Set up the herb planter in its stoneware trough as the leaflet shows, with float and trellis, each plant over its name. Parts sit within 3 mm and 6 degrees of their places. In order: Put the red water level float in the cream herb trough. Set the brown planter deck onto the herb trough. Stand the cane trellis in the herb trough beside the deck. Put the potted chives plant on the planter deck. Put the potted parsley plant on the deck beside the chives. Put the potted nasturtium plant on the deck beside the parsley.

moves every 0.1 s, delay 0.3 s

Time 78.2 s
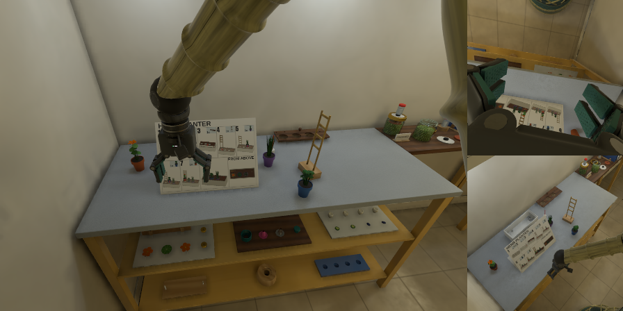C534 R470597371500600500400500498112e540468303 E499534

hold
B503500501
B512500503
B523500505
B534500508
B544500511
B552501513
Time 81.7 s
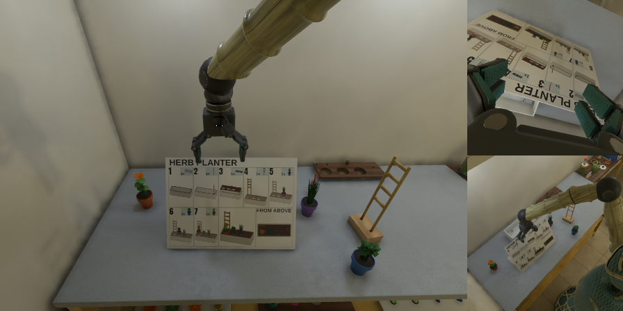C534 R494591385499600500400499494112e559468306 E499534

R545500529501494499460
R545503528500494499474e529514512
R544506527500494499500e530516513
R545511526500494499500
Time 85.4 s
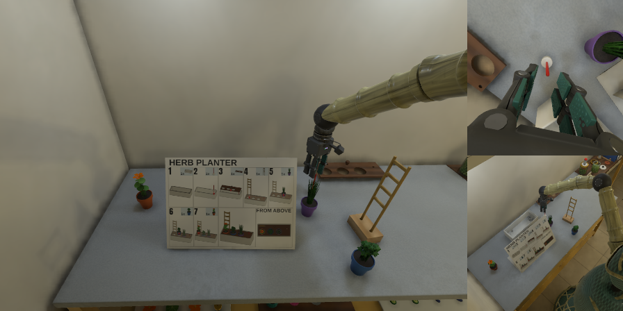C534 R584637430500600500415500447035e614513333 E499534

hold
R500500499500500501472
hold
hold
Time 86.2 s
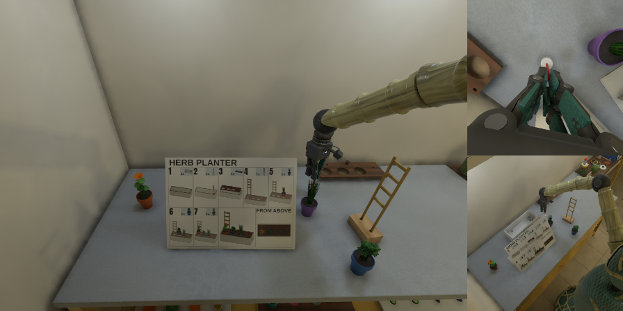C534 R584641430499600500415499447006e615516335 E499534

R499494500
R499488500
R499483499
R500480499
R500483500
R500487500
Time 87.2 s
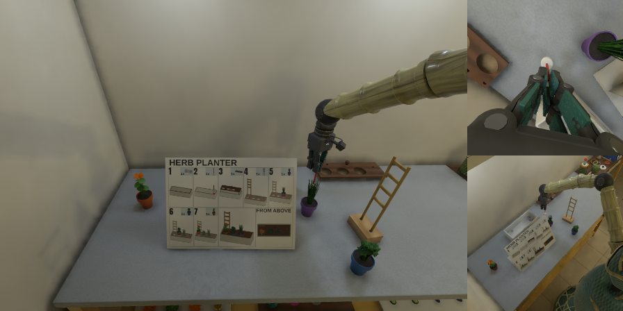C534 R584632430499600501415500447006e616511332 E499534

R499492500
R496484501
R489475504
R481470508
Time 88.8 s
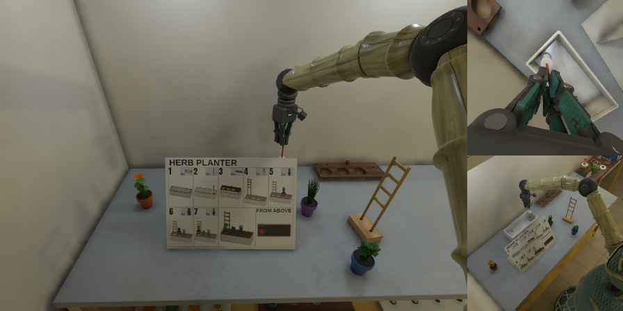C534 R552613449500600499415500447006e590512343 E499534

R500523499e504512505
R500516500
R499508500
hold
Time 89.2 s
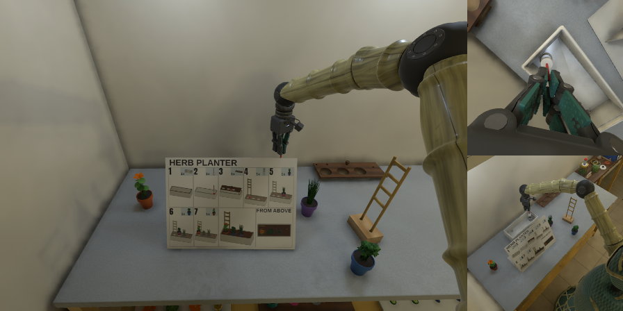C534 R551626450500600499415499447006e589517346 E499534

hold
hold
hold
R500500500
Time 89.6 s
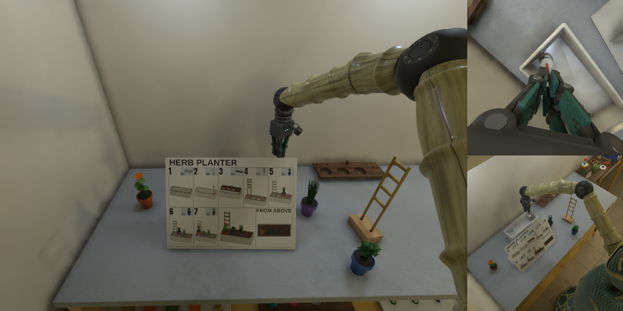C534 R551629450500600499415500447006e589520347 E499534

R500500500
R501500500
hold
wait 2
R499506499500500501500
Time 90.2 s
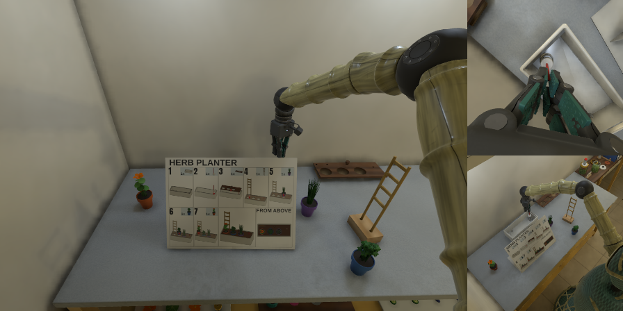C534 R552629450500600500415500447006e589520347 E499534

R498512500
R499517500
R499517500
R499515499
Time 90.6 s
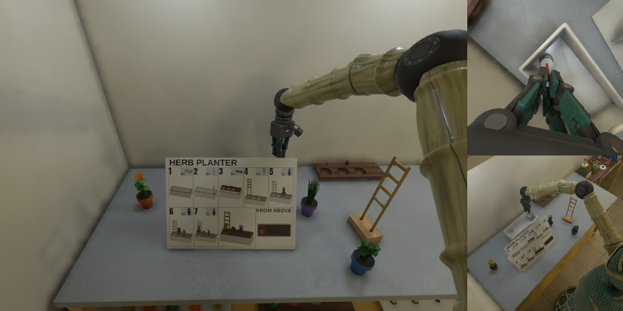C534 R552631450499600500415499447006e590520348 E499534

R499510500
R500507500
R500506500
hold
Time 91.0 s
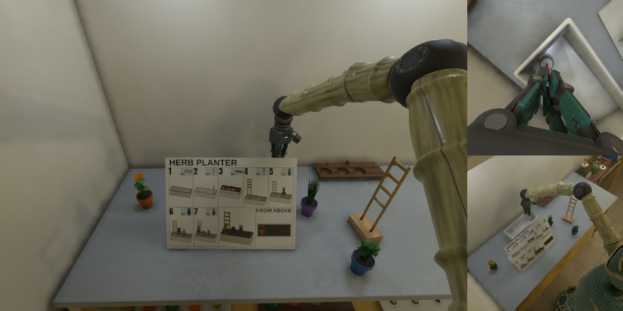C534 R551637450499600499415499447006e589524349 E499534

hold
R500500499500499500518
hold
hold
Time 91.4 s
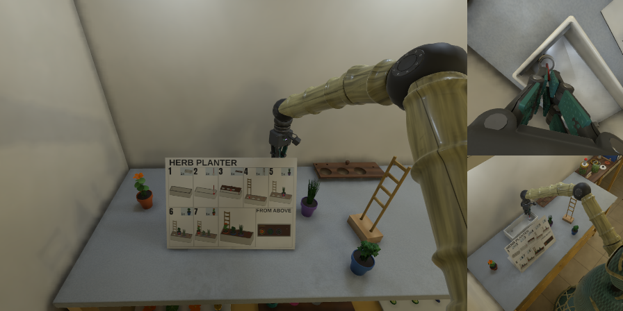C534 R551640450499600500415499447006e588525350 E499534

hold
hold
hold
R500493500
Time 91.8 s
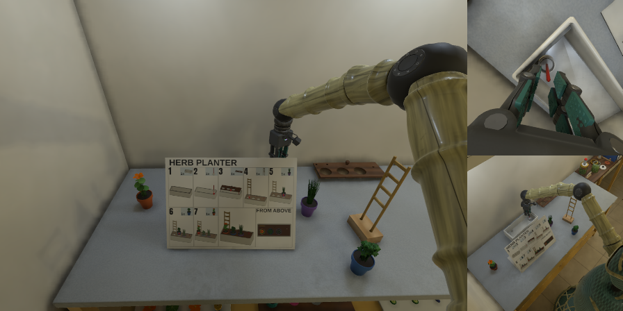C534 R551640450499600500415499447024e589525350 E499534

R500485500
R500478500
R501476500501501500500
R508479501501502501500
R518482502501504501500
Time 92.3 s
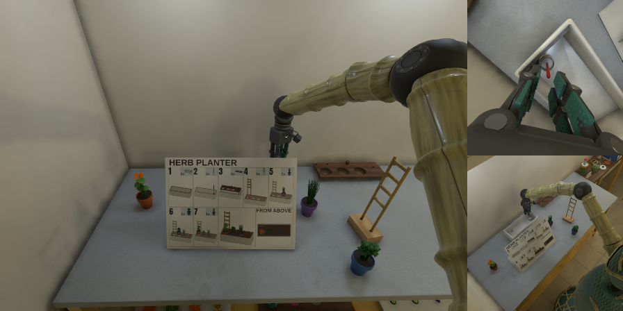C534 R551637450499600500415499447024e589523349 E499534

R531486504501506501500e520496492
R541489505502508501516e525499492
R548494506502509501500e526501492
R551499507503509501500e525504493
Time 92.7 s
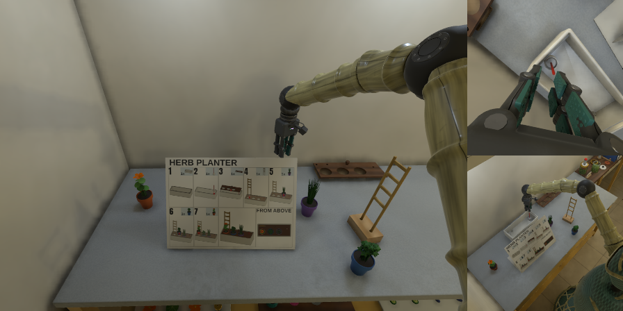C534 R557627451498600501413499451024e592518346 E499534

R550504508503508501500e524507494
R550507508503508501500e523510495
R550509507503508501500e523511496
R550510506503508501500e522512496
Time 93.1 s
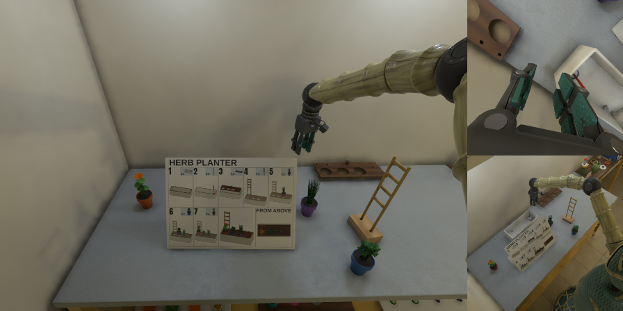C534 R578625454496600505407499462040e603519343 E499534

R550511507503508500500e521514496
R550512507504508500500
R549511508504508500500
R549512508504508500500
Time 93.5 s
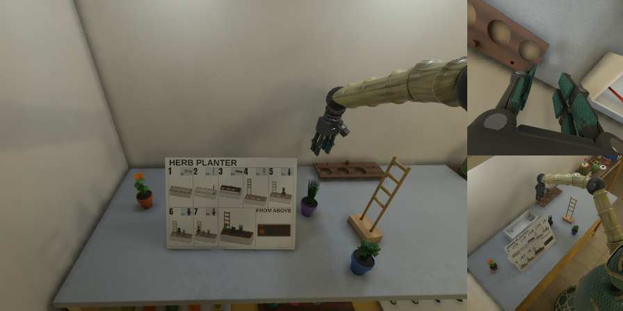C534 R601629457495599510403498474040e613524341 E499534

R548512510504509500500
R546512512503509500500
R540513512502508499500
R532514511502507499500
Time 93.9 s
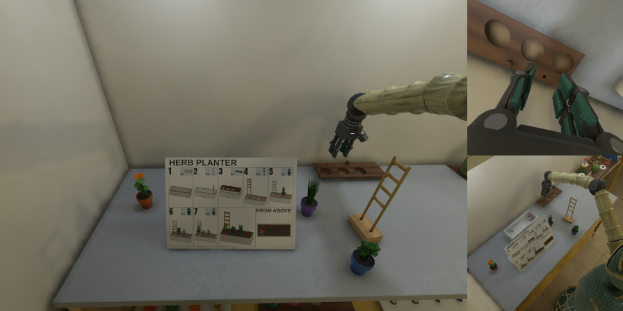C534 R623635461496599516401499486040e621531340 E499534

R520513508502504499500
R509510505502502499500
R502505503
hold
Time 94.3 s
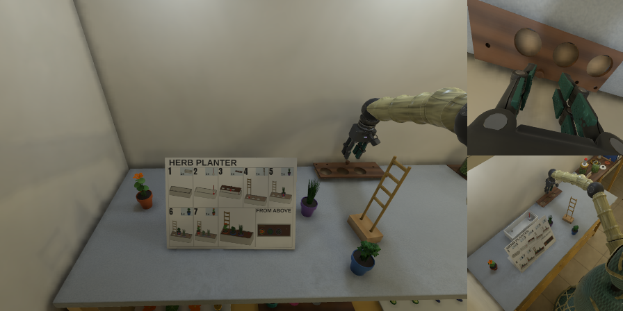C534 R639641465498598519400499497040e623542342 E499534

R499499499500500500500
R499500499
R499501500
R499506501
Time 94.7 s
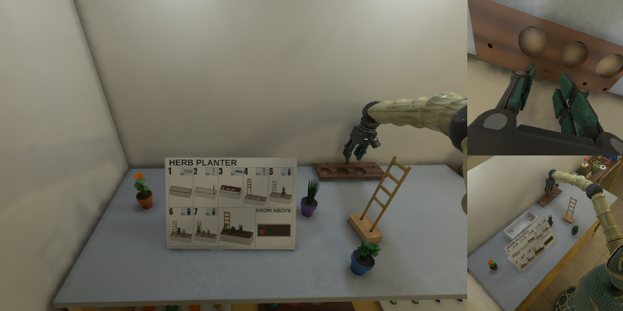C534 R641643467499598520400499498040e623545343 E499534

R499512502
R498518503
R498520504
R499517503
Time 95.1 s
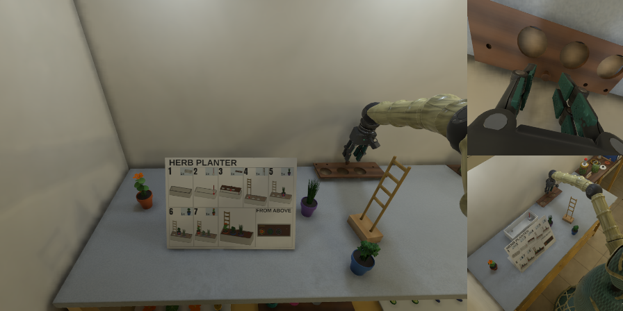C534 R641644467499598520400499498040e623546344 E499534

R499512502500500500500
R499506501
hold
hold
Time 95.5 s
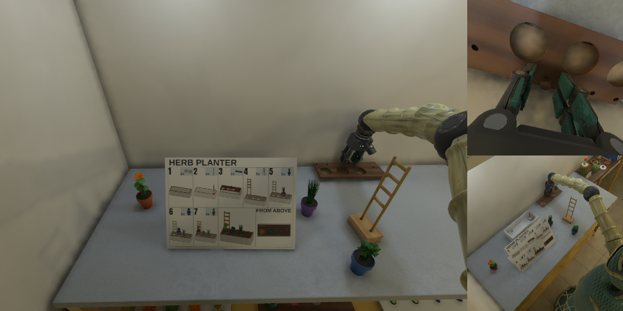C534 R640653468499598519400499498040e621553346 E499534

R499498500500500500460
Re502502499
hold
R500500499
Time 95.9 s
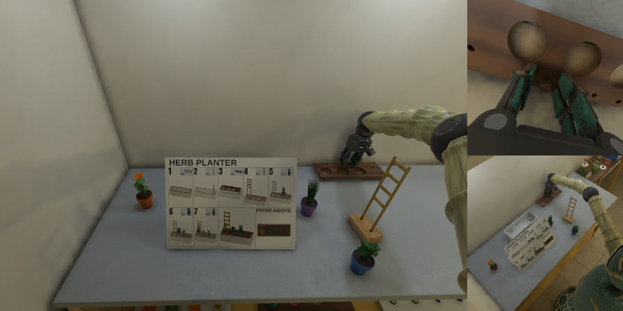C534 R640654469499598519400499498040e621555347 E499534

R500499499
R500495498
R499489497
R499482496
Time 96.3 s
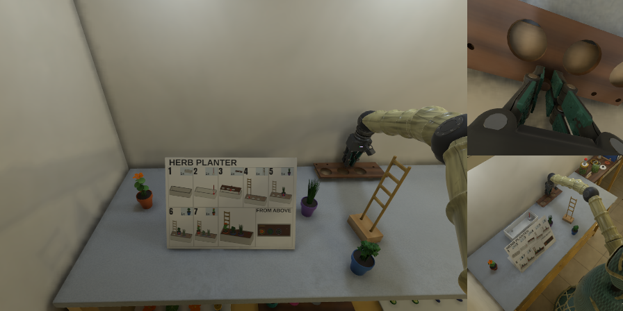C534 R640654469499598519400499498014e622555346 E499534

R500478496
R500481496
R500486497
hold
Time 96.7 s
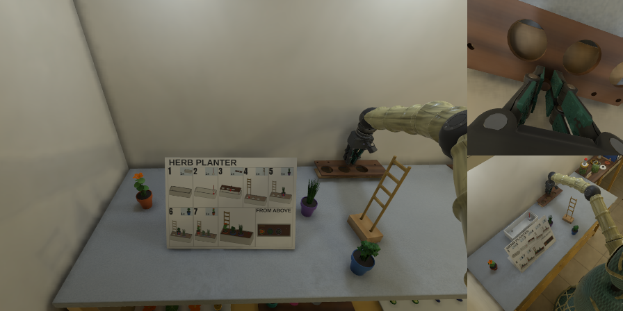C534 R640650468499598520400499498014e622551345 E499534

R499497500
hold
hold
hold
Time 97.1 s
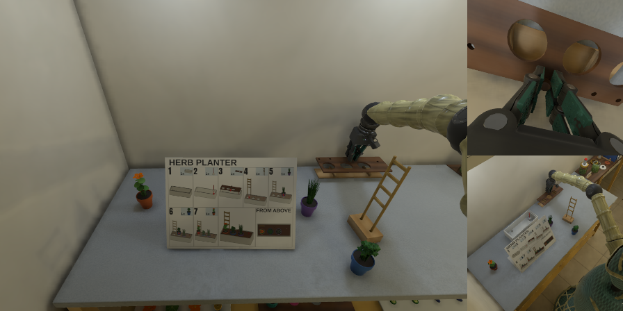C534 R641644467499598519400499498014e623547343 E499534

hold
R499498499
R498498499
hold
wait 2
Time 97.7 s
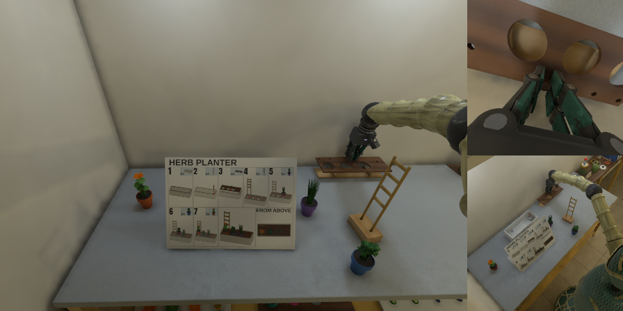C534 R640644467499598519400499498014e623547343 E499534

R496493497
R490486494
R481480489
R472478485
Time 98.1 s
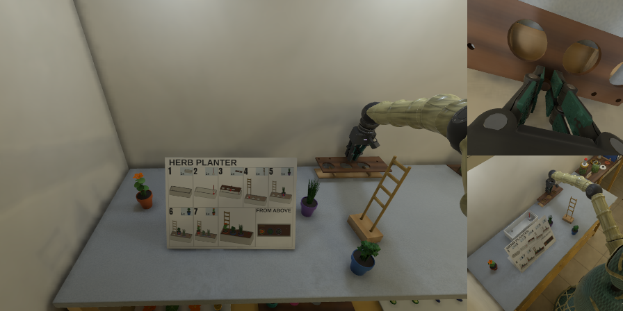C534 R640644467499598519400499498014e623546343 E499534

R463477482499499499500e497464488
R457477481
R454478482
R452479483
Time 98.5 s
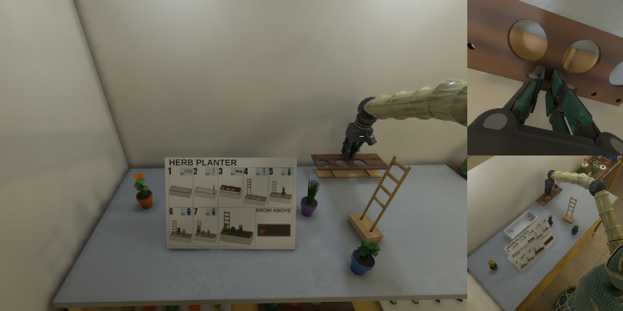C534 R631636462499598520400499498014e623535340 E499534

R451480485
R450481488e482476496
R449483491
R449485492
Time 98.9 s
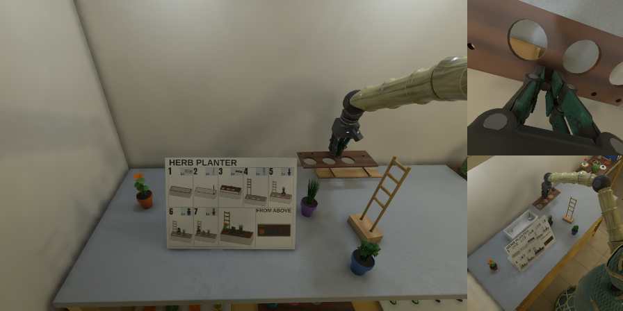C534 R611627454500598520400500498014e619519335 E499534

R448486493
R446488494
R446490496
R447493496e473492505
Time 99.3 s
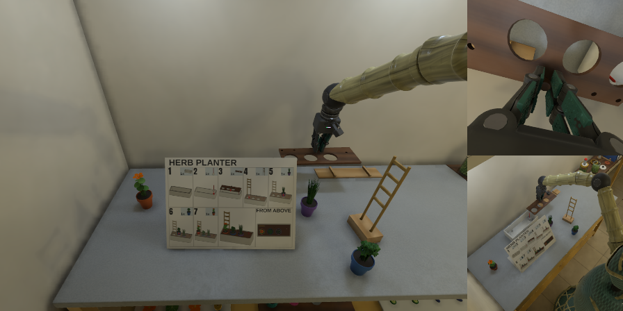C534 R589620450500598519400500498014e609509333 E499534

R448495497
R448496498499499501500
R446498500
R446500501500500500500
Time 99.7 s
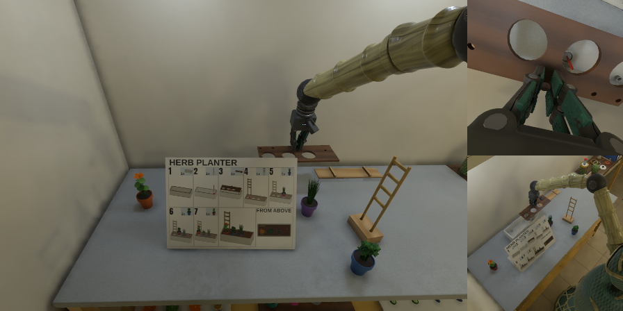C534 R565617448500598519400500498014e596503335 E499534

R447502502
R450504504e470507510
R459507505
R469509504
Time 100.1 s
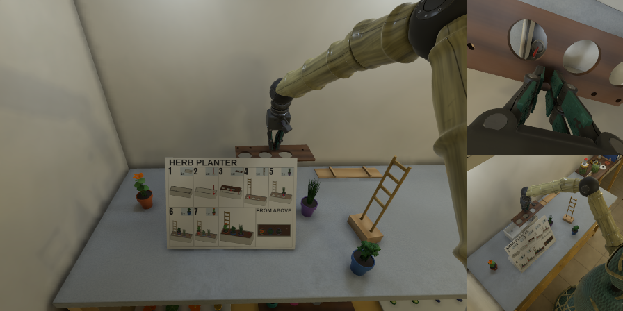C534 R542617448499598518400500497014e581501338 E499534

R481513502
R490516500
R497517500
R500515500
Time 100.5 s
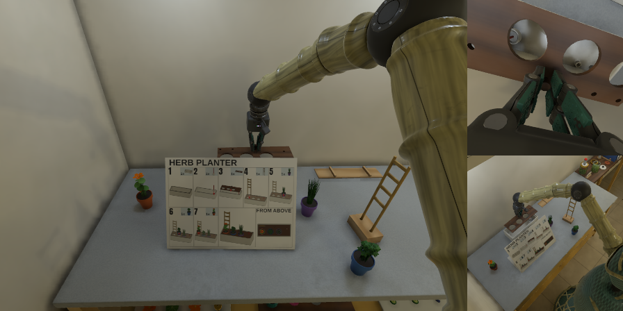C534 R525620450499598518400500497014e569505342 E499534

R500508500
hold
hold
R500499499
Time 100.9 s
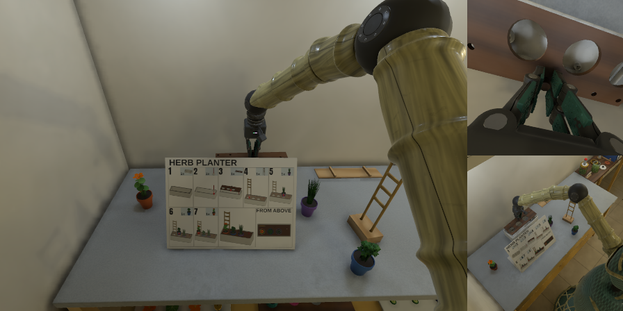C534 R524628450499598518400499497014e566508345 E499534

hold
hold
R500499500
R500500500
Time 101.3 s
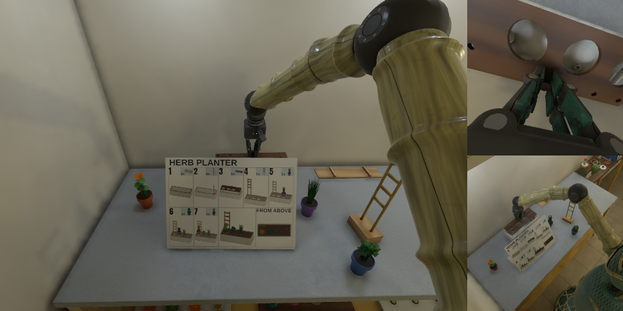C534 R524628450499598518400499497014e566509345 E499534

hold
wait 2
R500503499
R500508499
R499512500
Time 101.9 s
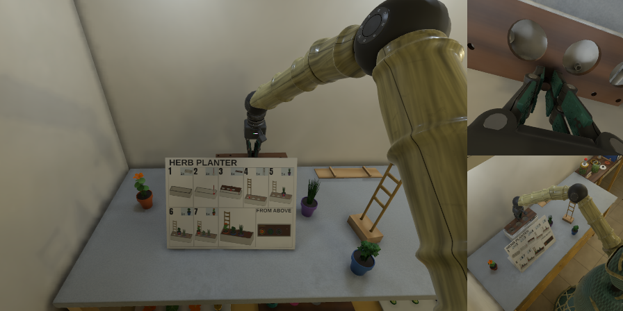C534 R524628450499598518400499497014e566509345 E499534

R499513500
R500512500
R501510499
R500505500
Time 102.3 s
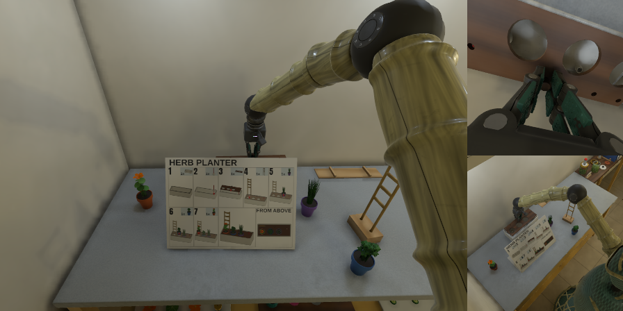C534 R524632450499598518400499497014e566510346 E499534

R500501500
hold
hold
hold
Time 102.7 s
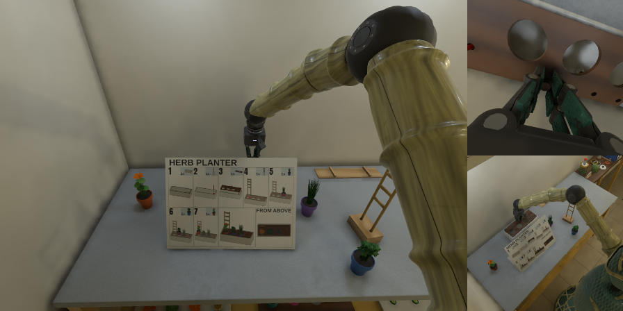C534 R524636450499598518400499497014e565512347 E499534

R500501499
R500503499499500500500
R500505500
R500505500
R499504500
R499503499
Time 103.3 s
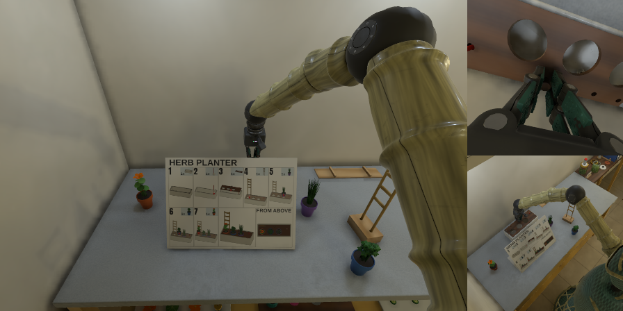C534 R524636450499598518400499497014e565513347 E499534

R500504499
R500504500
R500502500
hold
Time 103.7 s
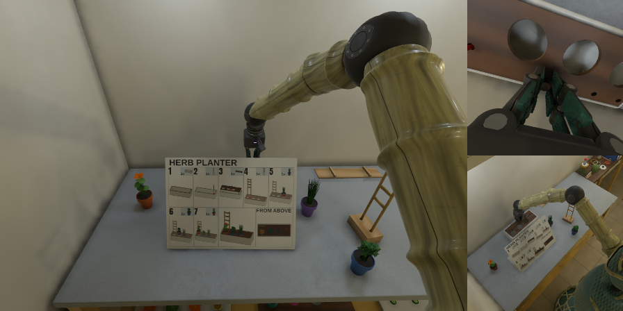C534 R524639450499598518400499497014e565514348 E499534

R500499500
hold
hold
hold
hold
R500499500500500500518
R500500500
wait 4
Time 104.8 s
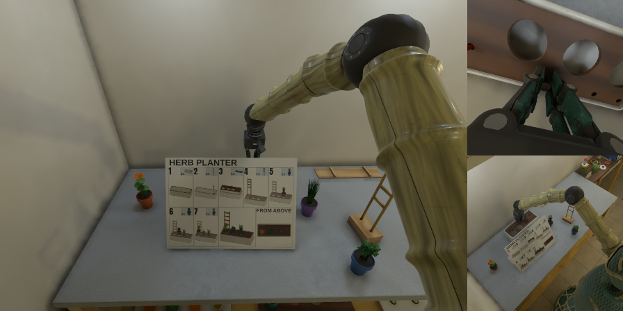C534 R524640450499598518400499497014e565515349 E499534

hold
hold
hold
hold
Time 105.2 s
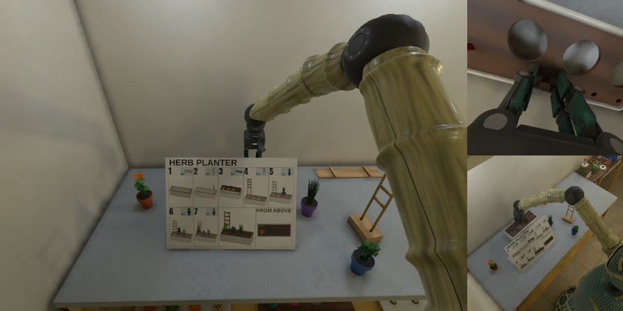C534 R524640450499598517400499497032e565515349 E499534

E497502
E483514
E464529
E453538
E462531
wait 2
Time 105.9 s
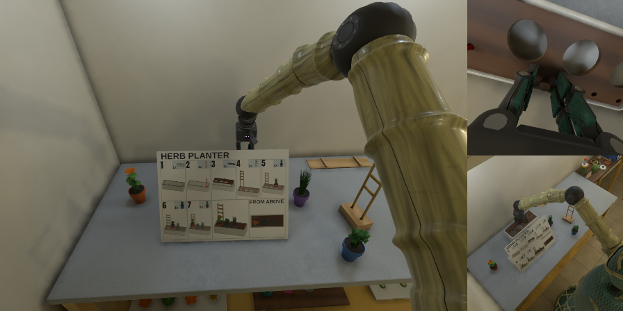C537 R511639452498598517400499491032e557514353 E496537

hold
hold
hold
hold
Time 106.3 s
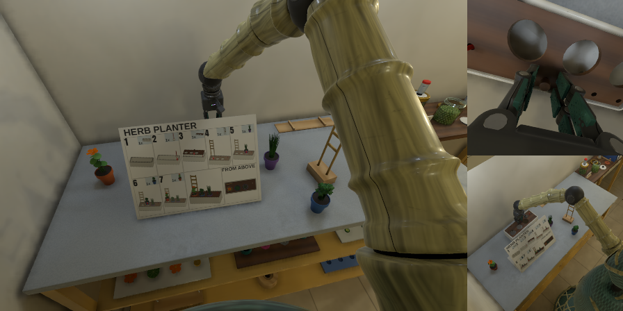C543 R482636452496598517402499478032e541512360 E488543

R499491500
R500483500
R501477499500499500500
R504477497499498500500
R512476494497494499500
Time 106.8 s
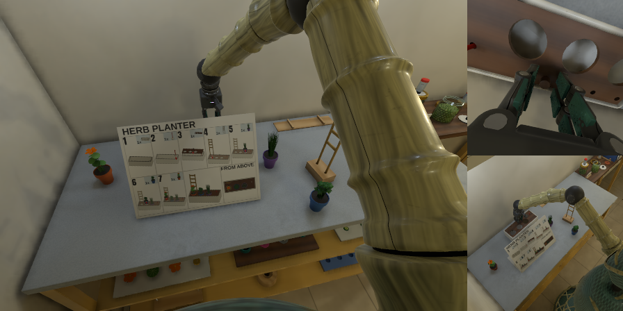C543 R481635452496598517402499478032e541511359 E488543

R522477489494489498500
R535476483490483497500
R545475479488478495540
R552475476487476493540e544493495
